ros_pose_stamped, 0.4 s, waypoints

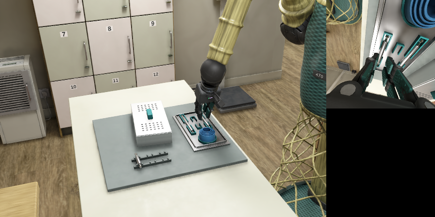R 579 -218 67, -12 -39 -91, 96 -27 -1, 21. Base. Camera 1325 762 763, -44 -76 -48, -85 52 -4
pose: {position: {x: 0.5790, y: -0.2182, z: 0.0666}, orientation: {x: 0.779, y: 0.592, z: -0.168, w: 0.124}}
gripper: {position: 0.0208}
base: {forward: 0.0000, left: 0.0000, turn_left: 0.000}

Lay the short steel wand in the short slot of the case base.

pose: {position: {x: 0.6776, y: -0.1945, z: 0.1140}, orientation: {x: 0.779, y: 0.592, z: -0.168, w: 0.124}}
gripper: {position: 0.0249}
